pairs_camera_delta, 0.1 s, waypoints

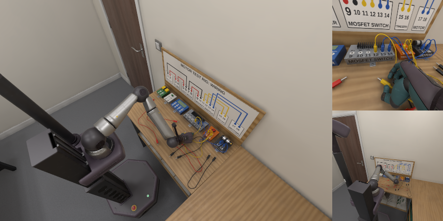R 148 187 1146, -1 13 99, 99 -16 3, 10, tips 17 30 106, 18 65 108, 6 43 74, -10 40 66, -22 39 59. Base. Camera 1862, -7 -60 -80

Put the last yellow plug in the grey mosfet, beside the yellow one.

position x=+0 y=+4 z=+8 rotation rx=+0.0 ry=-0.1 rz=-0.1 grip=+1 thumb thumb_x=+0 thumb_y=-1 thumb_z=+0 index index_x=+0 index_y=+0 index_z=+0 middle middle_x=+0 middle_y=+0 middle_z=+0 ring ring_x=+0 ring_y=+0 ring_z=+0 little little_x=+0 little_y=+0 little_z=+0 | base forward=+0 left=+0 turn_left=+0.0
